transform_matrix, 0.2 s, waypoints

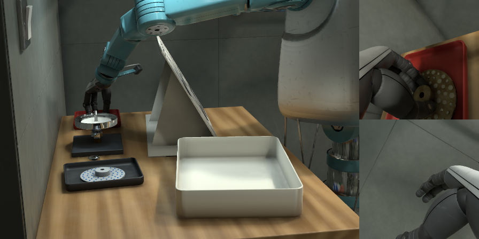R 401 -229 50, 54 1 -84, 78 -38 50, 70, tips 15 4 125, 21 89 125, 4 90 125. L 619 402 23, 0 0 -100, -99 -10 0, 26, tips 15 -26 124, 21 -67 125, 4 -68 125. Base. Camera -837 1308 465, 74 -62 -26, -65 -76 -2
right matrix: 0.312 0.779 0.544 0.401 0.925 -0.380 0.014 -0.229 0.218 0.499 -0.839 0.050; gripper: 0.070; thumb: 0.015 0.004 0.125; index: 0.021 0.089 0.125; middle: 0.004 0.090 0.125
left matrix: 0.103 -0.995 0.000 0.619 -0.995 -0.103 -0.003 0.402 0.003 0.001 -1.000 0.023; gripper: 0.026; thumb: 0.015 -0.026 0.124; index: 0.021 -0.067 0.125; middle: 0.004 -0.068 0.125
base: 0.000 0.000 0.000

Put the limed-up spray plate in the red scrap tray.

right thumb: 0.015 0.004 0.124
left matrix: 0.103 -0.995 0.000 0.619 -0.995 -0.103 -0.002 0.402 0.002 0.000 -1.000 0.025; gripper: 0.030; thumb: 0.015 -0.024 0.124; index: 0.021 -0.069 0.125; middle: 0.004 -0.070 0.125
